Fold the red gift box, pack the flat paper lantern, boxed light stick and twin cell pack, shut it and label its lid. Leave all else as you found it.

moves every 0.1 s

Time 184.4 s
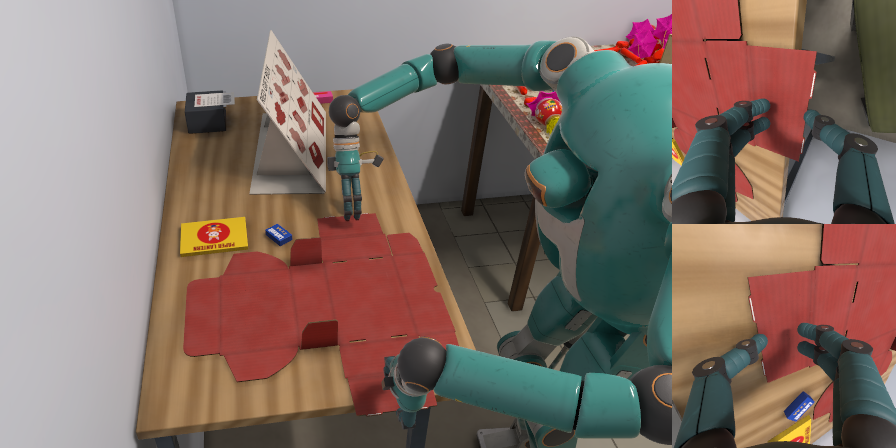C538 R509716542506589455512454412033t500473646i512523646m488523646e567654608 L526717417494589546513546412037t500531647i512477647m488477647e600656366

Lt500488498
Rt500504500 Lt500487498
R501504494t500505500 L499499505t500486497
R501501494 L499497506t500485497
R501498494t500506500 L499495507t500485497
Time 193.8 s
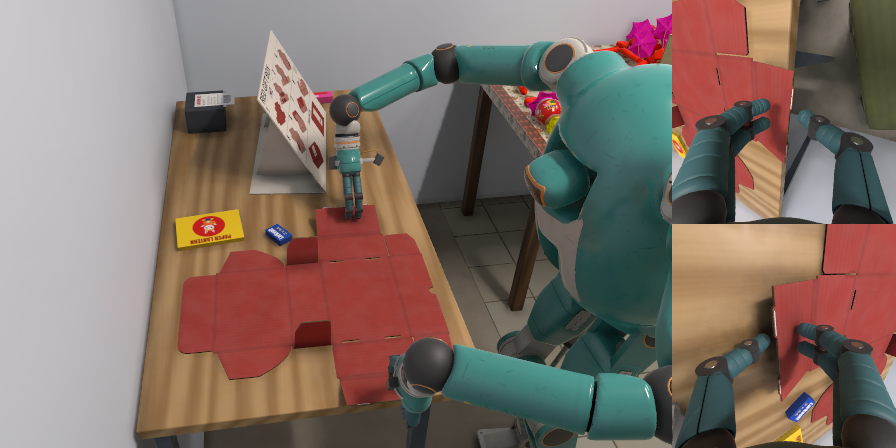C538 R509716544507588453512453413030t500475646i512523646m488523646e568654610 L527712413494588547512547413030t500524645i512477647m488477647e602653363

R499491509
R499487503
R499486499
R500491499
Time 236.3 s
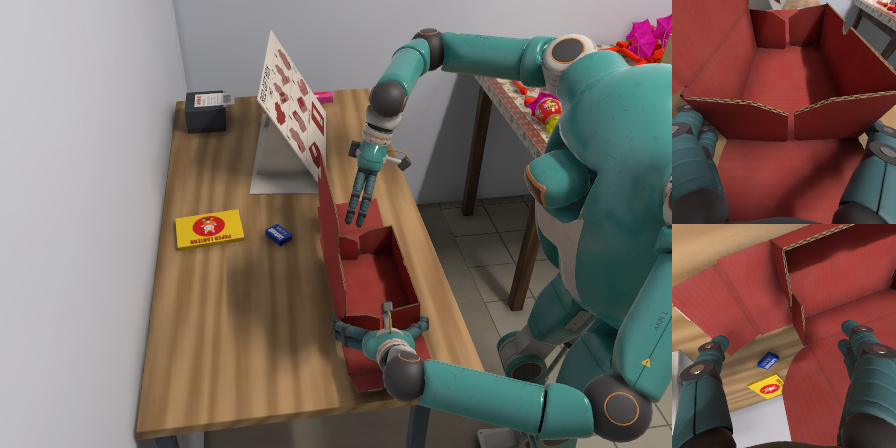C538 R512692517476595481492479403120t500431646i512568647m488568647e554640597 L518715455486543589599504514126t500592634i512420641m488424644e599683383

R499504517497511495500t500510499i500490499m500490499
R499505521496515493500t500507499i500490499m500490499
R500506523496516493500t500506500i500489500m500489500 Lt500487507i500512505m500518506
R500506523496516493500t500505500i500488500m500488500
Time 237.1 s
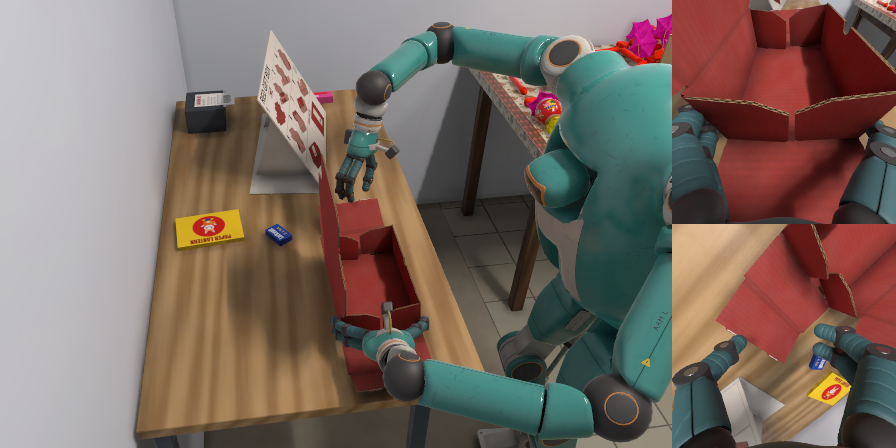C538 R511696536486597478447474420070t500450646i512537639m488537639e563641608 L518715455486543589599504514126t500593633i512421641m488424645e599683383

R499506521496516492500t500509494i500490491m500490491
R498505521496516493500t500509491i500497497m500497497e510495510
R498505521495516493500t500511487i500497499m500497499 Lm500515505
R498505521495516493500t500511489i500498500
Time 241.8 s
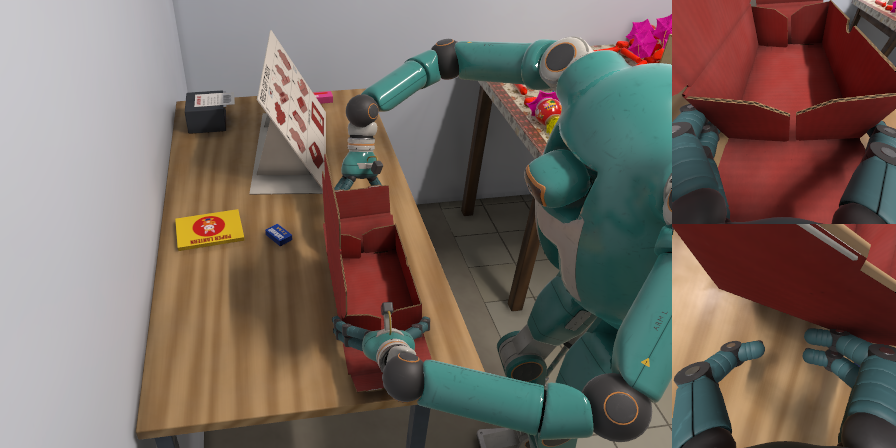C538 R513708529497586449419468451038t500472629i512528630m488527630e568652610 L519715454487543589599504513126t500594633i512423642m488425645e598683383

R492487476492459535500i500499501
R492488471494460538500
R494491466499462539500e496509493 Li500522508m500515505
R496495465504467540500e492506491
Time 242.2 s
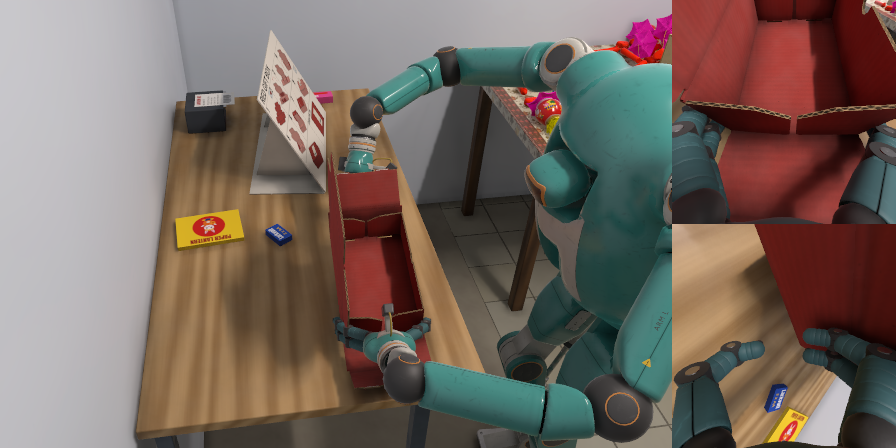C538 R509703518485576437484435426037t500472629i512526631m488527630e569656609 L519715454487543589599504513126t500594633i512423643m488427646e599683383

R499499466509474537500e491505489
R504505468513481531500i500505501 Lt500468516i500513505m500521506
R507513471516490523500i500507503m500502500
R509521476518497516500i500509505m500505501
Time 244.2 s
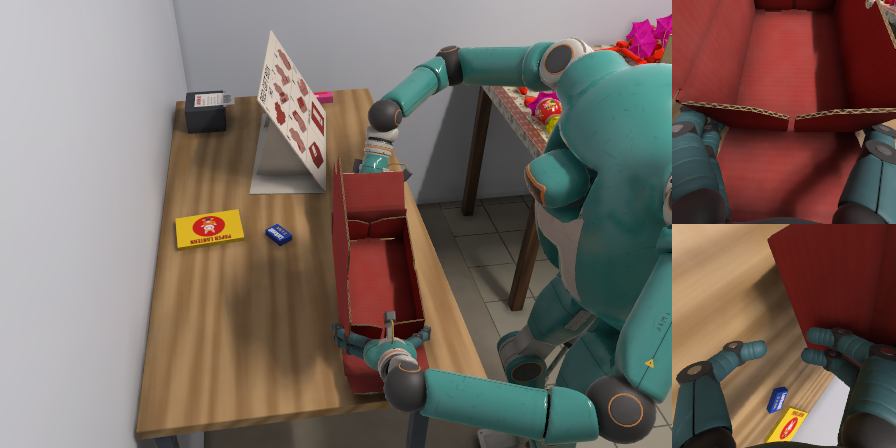C538 R516704517482579441469438427036t500474629i512530632m488525631e571656611 L519716450487544589599506511126t500592635i512421642m488425646e599683382

R507505510500516483500i500498499
R506506511501516482500i500497499
R504506511501517483500
R504506511502517484500i500497500
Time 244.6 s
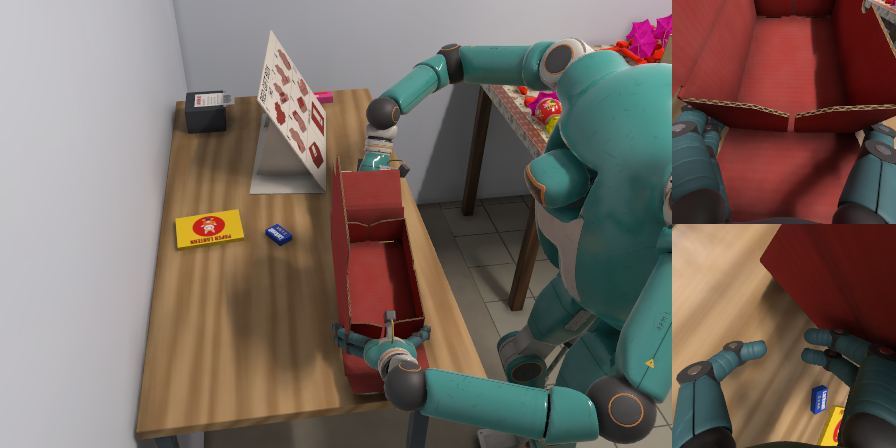C538 R519706521489583445438451439035t500474630i512527631m488525631e572656612 L519716451487544589599506512126t500592635i512421643m488425646e599682382

R505507510503517484500i500498500e498494501
R505507509503518484500
R504507508504518485500 Lt500475512i500517506m500528507
R504507506504517486500
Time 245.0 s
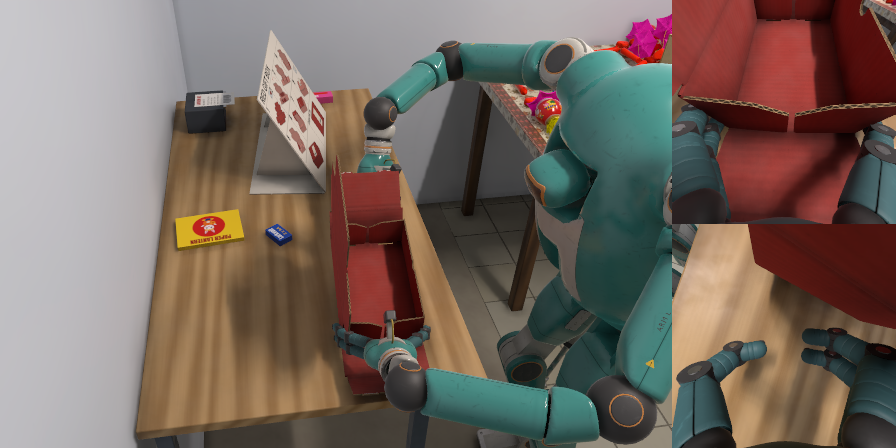C538 R521709526495587451414471457034t500474630i512525631m488525631e571654612 L519716450487544589599506512126t500592635i512421643m488425646e600683382

R503504504502511490500
R501501501501504496500
hold
hold
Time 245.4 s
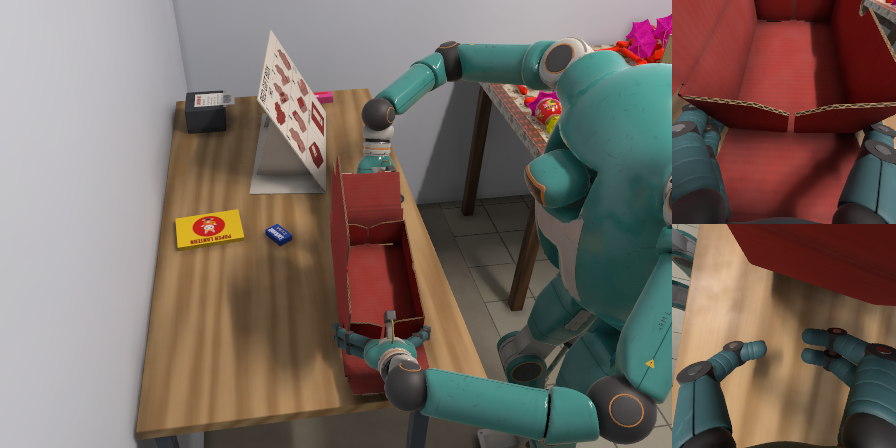C538 R522710527498589454408480466034t500474630i512525631m488525631e570654611 L519716450487544589599506512126t500592635i512422643m488425646e600683382

R499501501499500500500 L500501501498500499500
R498502502497501499500 L500501501495500499500
R497504504495501497500 L500500502493500499500
R497504505494501497500 L500500502491500499500t500476512m500529507
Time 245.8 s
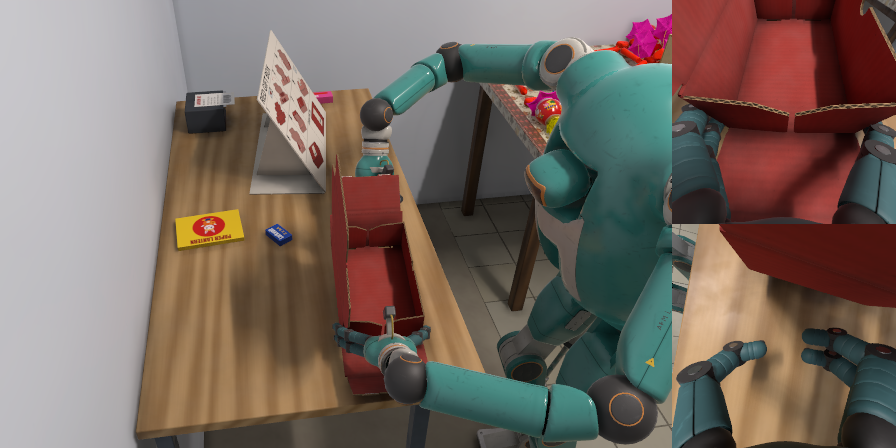C538 R521711527499586450408480467034t500474630i512525631m488525631e572655612 L519716451487550586599507511126t500592635i512422643m488425646e599681381

R497505505494501497500 L500501502491500499500
R497504505494502497500 L500501502492500499500
L500501501493500499500
R499501501 L500501501495500499500
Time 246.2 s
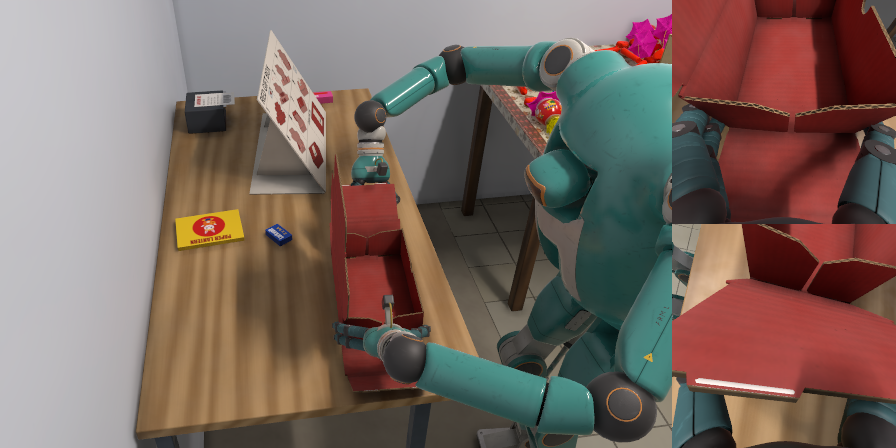C538 R520712529501582443406481471034t500474630i512525631m488525631e574657613 L519716452487560579599507511126t500593635i512422643m488426646e597677380

hold
hold
hold
Lt500476511i500491496
Li500486493
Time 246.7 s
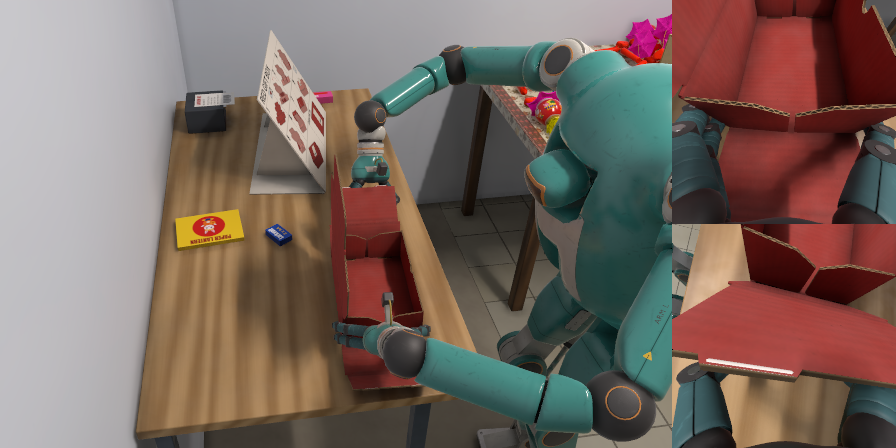C538 R520712529501582443406481471034t500474630i512525631m488525631e574657613 L519716452487562577599507511126t500592635i512420642m488425646e596676379

Li500485491m500529506
Lt500479510m500532507
R500500500 Li500502501m500534507
Lt500481510i500508505
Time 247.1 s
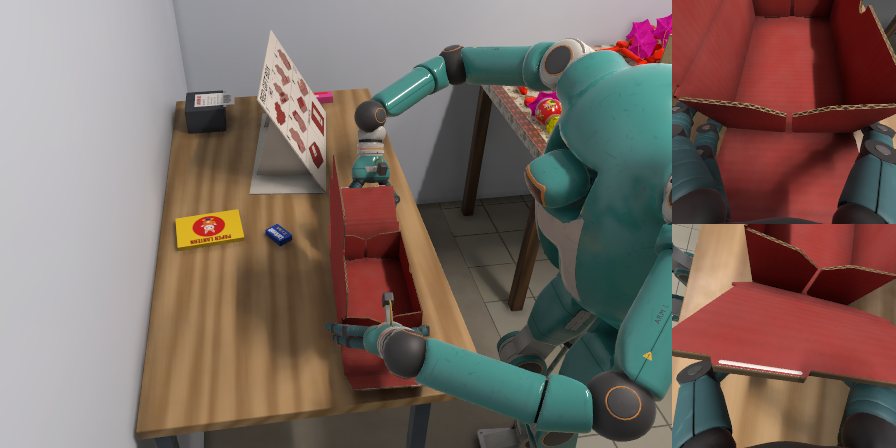C538 R520712529501582443406481471034t500474630i512525631m488525631e574657613 L519716452488562577599507510126t500590636i512407635m488423645e596676379

hold
hold
hold
hold
Li500502501m500506502
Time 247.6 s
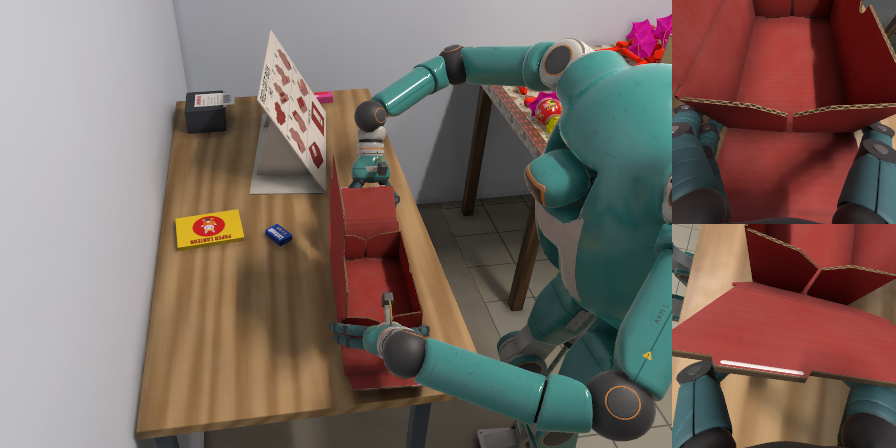C538 R520712529501582443406481471034t500474630i512525631m488525631e574657613 L519716452488562577599507510126t500591636i512415640m488424645e596676380

Lm500507502
Lm500509503
Lt500483508i500504502m500514505
Lt500485507i500508504
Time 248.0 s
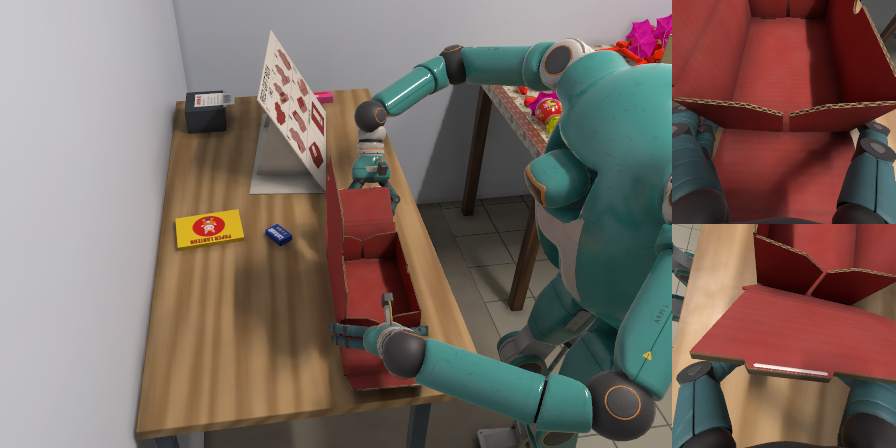C538 R520712529501582443406481471034t500474630i512525631m488525631e574657613 L519716452489562578599505510126t500587638i512414639m488419643e596676380

Li500510505
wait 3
Li500493496m500513505
Li500490494m500512504
Li500489493
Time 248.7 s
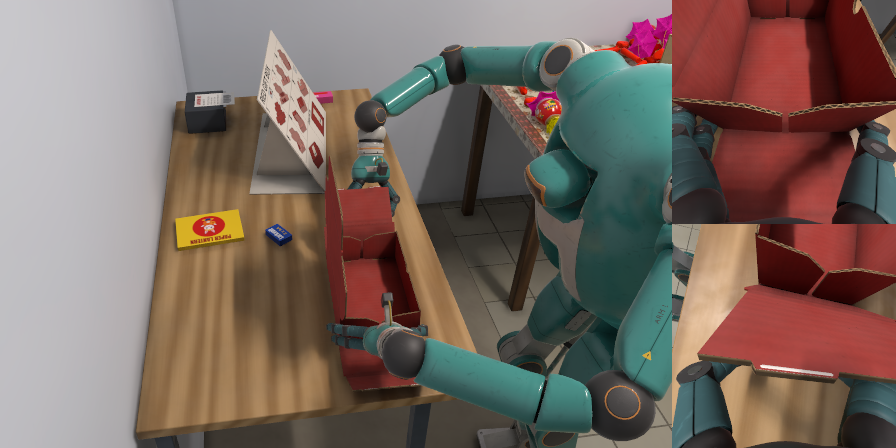C538 R520712529501582443406481471034t500474630i512525631m488525631e574657613 L519716452488562578599505510126t500586639i512408635m488418642e596676380

Li500495497
Lt500487506i500502501
Li500506504
hold
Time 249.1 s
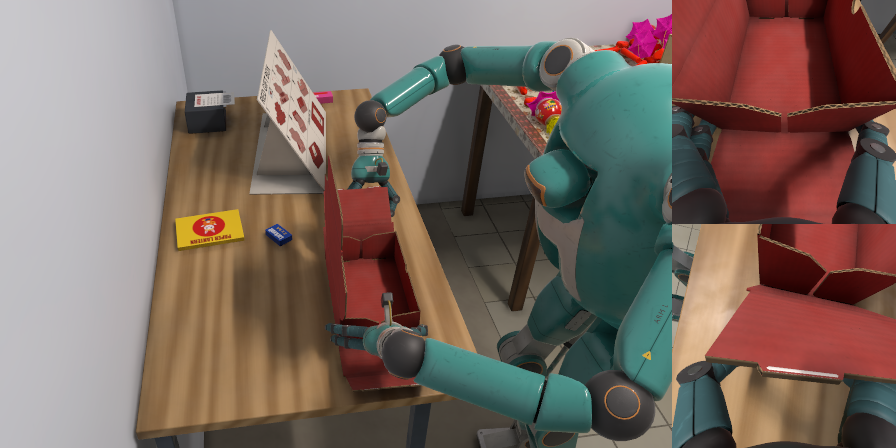C538 R520712529501582443406481471034t500474630i512525631m488525631e574657613 L519716452489562577599505510126t500585639i512408636m488417642e596676380

hold
hold
Lt500499500i500495496m500499499
Lt500499500i500492495m500498499
Lt500499500i500492494m500498499
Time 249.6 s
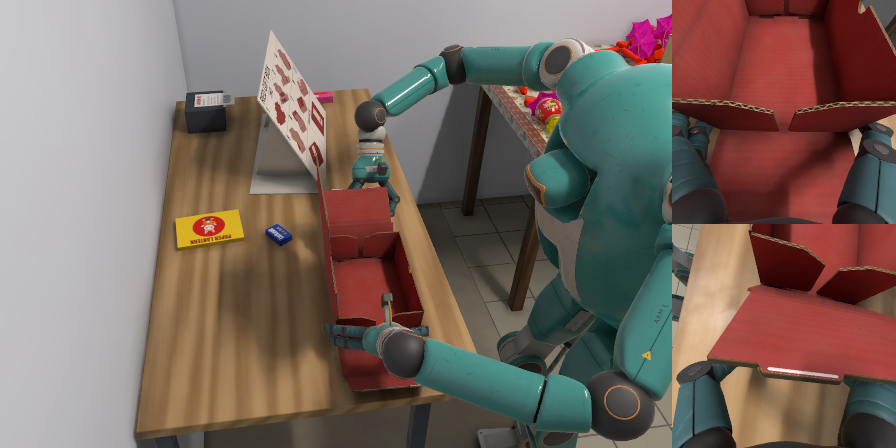C538 R520712529501582443406481471034t500474630i512525631m488525631e574657613 L519717452488562577599506510126t500588637i512402631m488413639e596676380

Li500495496m500501501
Lt500497502i500499499m500506503
Li500501500m500511505
Li500502501m500512506
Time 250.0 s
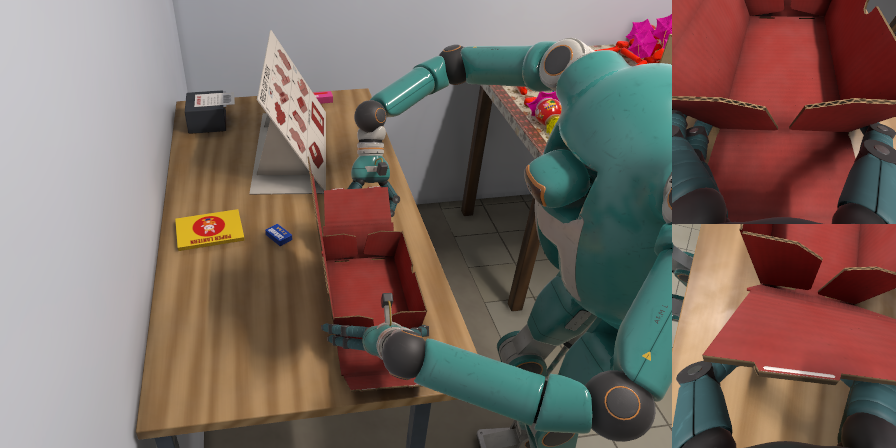C538 R520712529501582443406481471034t500474630i512525631m488525631e574657613 L519717452488562578599506511126t500590636i512402631m488414639e596677380

hold
Li500502502
Li500503502m500509504
Li500504503
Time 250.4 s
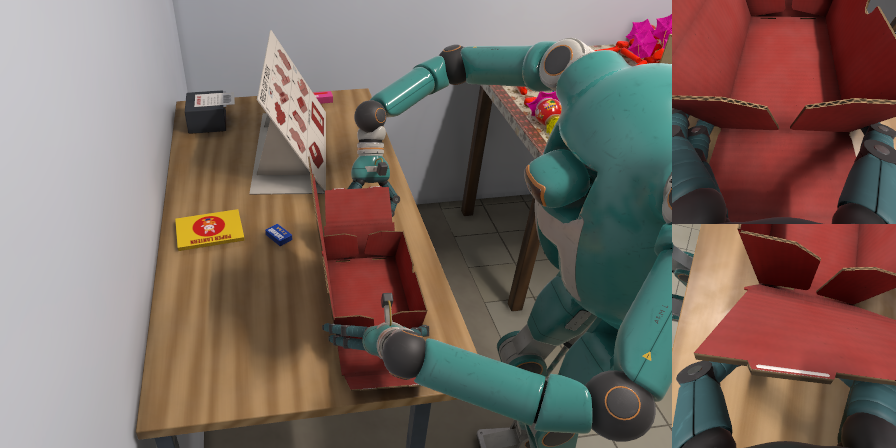C538 R520712529501582443406481471034t500474630i512525631m488525631e574657613 L519717452488562578599506511126t500590636i512404632m488415640e596677380

Li500505504
Lm500508504
Lt500494503
hold
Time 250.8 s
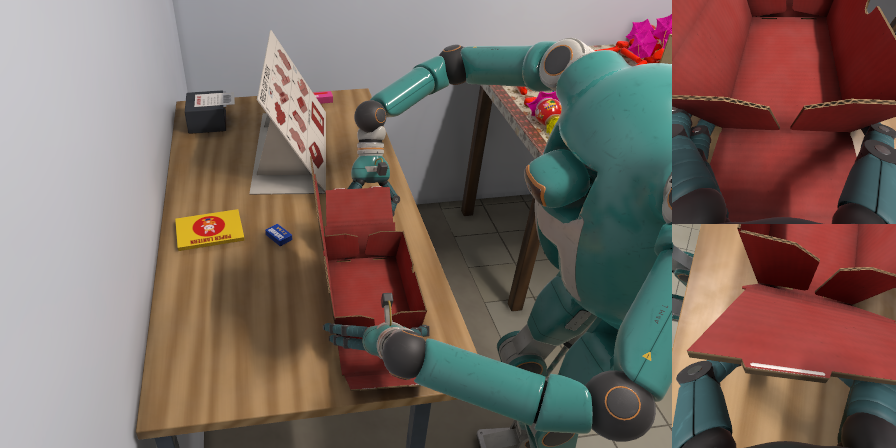C538 R520712529501582443406481471034t500474630i512525631m488525631e574657613 L519717452488562578599506511126t500590635i512405634m488416641e596677380

R498499499500497502500
R495497498501493505500
R492494496501489509500
R490492494501485513500
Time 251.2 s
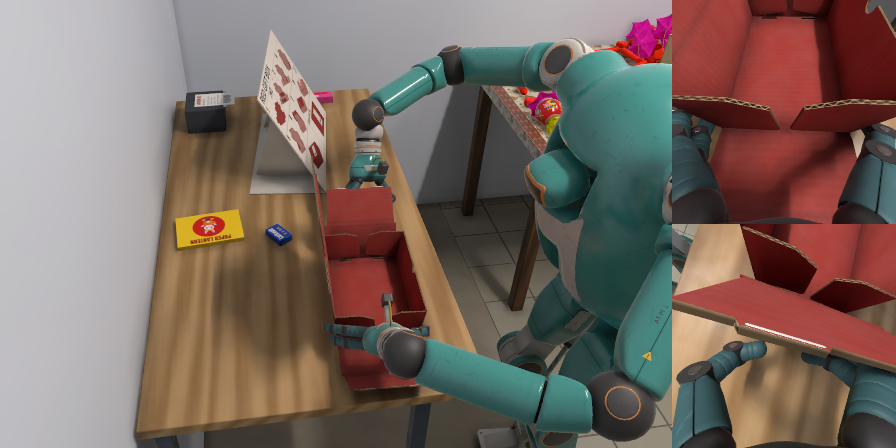C538 R518710528500583444413472459034t500474630i512525631m488525631e572657612 L519717452488562578599506511126t500590635i512405634m488416641e596677380

R491491492501483516500
R493491490500483517500
R494491489499483517500
R495491489499483518500
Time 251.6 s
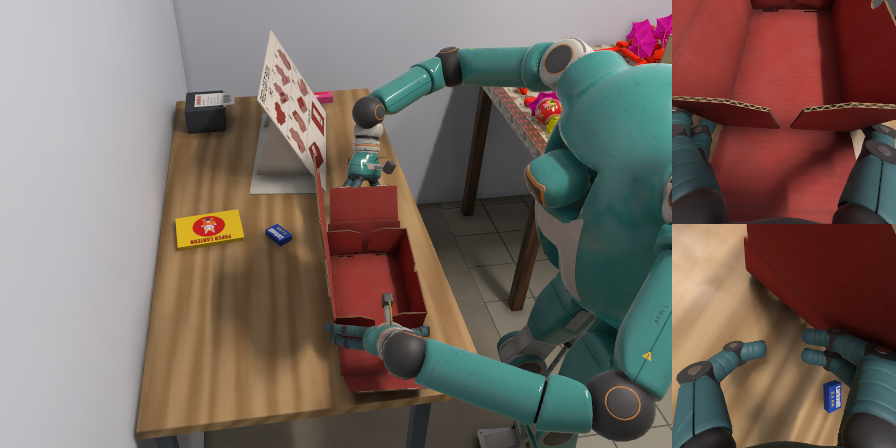C538 R514706524493582443436452439034t500474630i512525631m488525631e571657610 L519717452488562578599507510126t500590636i512405634m488417641e596677380

R497494491499488513500
Li500498498
R500500499500499501500 Li500500499
Li500502501
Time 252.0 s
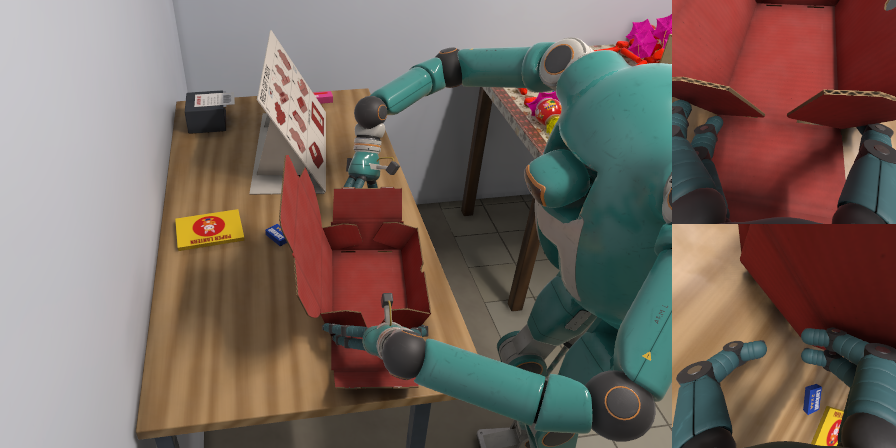C538 R514705522491581442445447435034t500474630i512525631m488525631e571657610 L519717452488562578599506511126t500586638i512403632m488423644e596677380

Li500504502
Ri500501500 Li500500499
Li500499499
Li500498499
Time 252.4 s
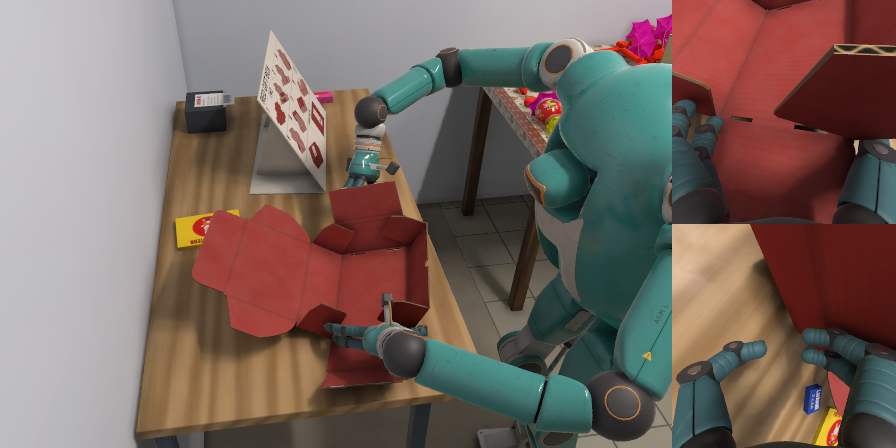C538 R514705522491581442445447435034t500474630i512525631m488525631e571657610 L519716452488562578599507511126t500585638i512405633m488423644e596677380

Li500498500
Li500498499
Li500500501
R501500501 L500500499i500501500
R504500504501502500500 L500499496
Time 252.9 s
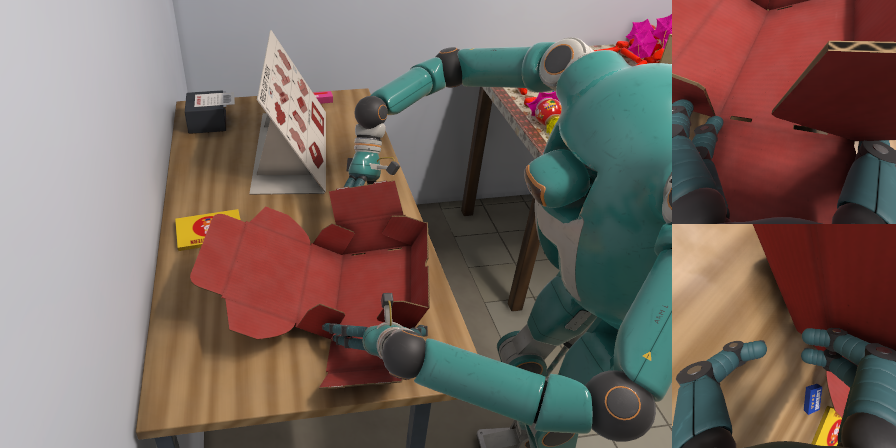C538 R514706522491581442445447435034t500474630i512525631m488525631e571657610 L519716451488562578599507511126t500585638i512404633m488423644e596677380

R507499507502504499500 L501498492
R510499510503506499500 L501498489
R513500512504506499500 L501497486i500499500
R514500514505506498500 L501497485i500500501
